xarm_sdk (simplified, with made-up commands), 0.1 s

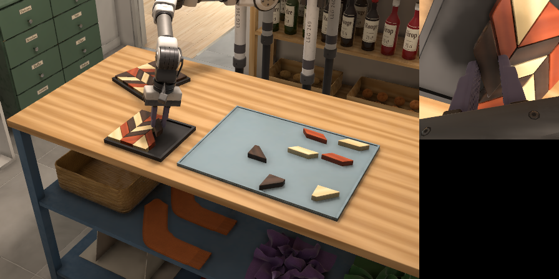R 868 -48 60, 14 -14 -98, 70 -69 20, 23. Base. Camera 2058 855 1009, -71 -43 -56, -50 86 -2
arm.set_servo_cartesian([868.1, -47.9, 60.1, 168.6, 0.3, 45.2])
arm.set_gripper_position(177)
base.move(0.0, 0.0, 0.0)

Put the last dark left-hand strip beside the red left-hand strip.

arm.set_servo_cartesian([868.4, -49.3, 57.1, 168.6, 0.3, 45.2])
arm.set_gripper_position(100)
base.move(0.0, 0.3, 0.0)
